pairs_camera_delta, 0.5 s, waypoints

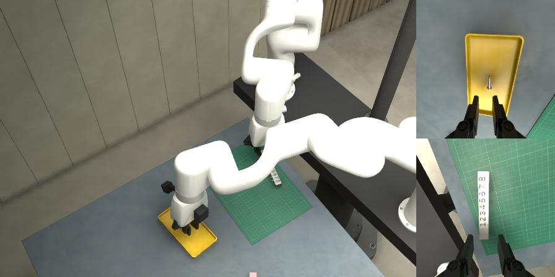R 173 22 1651, 4 56 82, -95 27 -14, 40. L -50 240 1521, -2 67 74, 73 -50 47, 22. Camera 1451, -4 -56 -83

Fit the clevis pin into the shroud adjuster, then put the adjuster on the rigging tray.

R: position x=+1 y=-4 z=+3 rotation rx=+0.1 ry=+0.0 rz=-0.1 | L: position x=+1 y=+0 z=-1 rotation rx=+0.0 ry=-0.1 rz=+0.3
